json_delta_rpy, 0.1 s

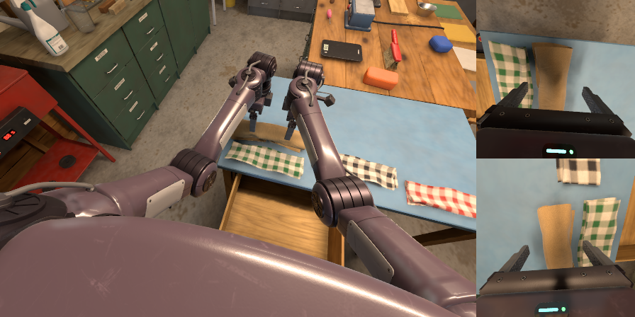R 634 -39 965, -1 1 -100, -100 1 1, 109. L 636 90 967, 0 0 -100, 100 0 0, 110. Base. Camera 123 18 1517, 50 14 -86, 27 -96 0

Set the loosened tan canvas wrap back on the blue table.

{}
